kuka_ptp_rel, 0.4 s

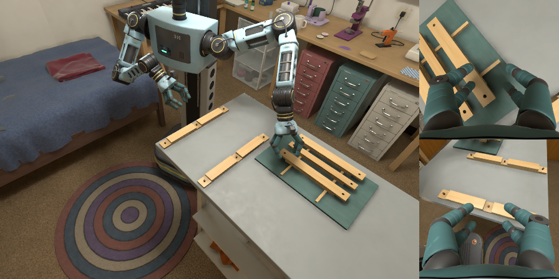R joints 34 9 -58 124 -130 77 -96, 288 172 920, 1 77 -63, 100 -1 0, 50, tips 19 -33 131, 19 33 131, -19 33 131, -19 -33 131. L joints 36 126 -67 107 -94 34 -59, 314 683 894, 36 39 -85, 54 -83 -15, 52, tips 19 34 131, 19 -34 131, -19 -34 131, -19 34 131. Torso joints 616. Base. Camera 1019 700 1625, -61 -31 -73, -49 87 3

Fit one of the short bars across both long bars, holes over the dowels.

R: PTP_REL {A1 0.04, A2 -0.13, A3 -0.25, A4 -0.12, A5 -0.20, A6 -0.11, A7 0.14}
R: GRIP(49.7)
L: PTP_REL {A1 -0.09, A2 -3.75, A3 -0.96, A4 -5.07, A5 -15.22, A6 0.89, A7 24.21}
